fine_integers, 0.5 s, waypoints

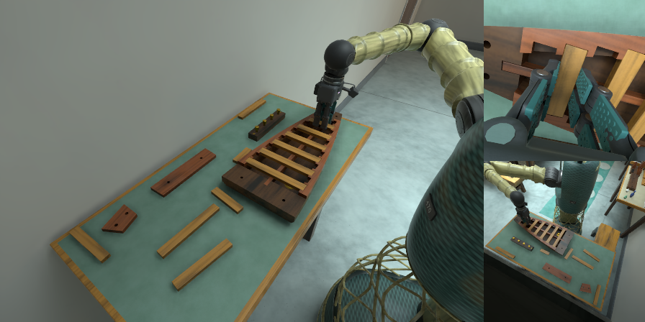R 447 -380 66, 1 1 -100, 35 94 1, 23. Base. Camera 492 467 587, 22 -71 -67, -96 -29 0
44656,-37982,6602,5543,30847,174,2331,0,0,0

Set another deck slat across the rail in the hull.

44656,-37901,7224,5643,30936,4,3831,45,5,8
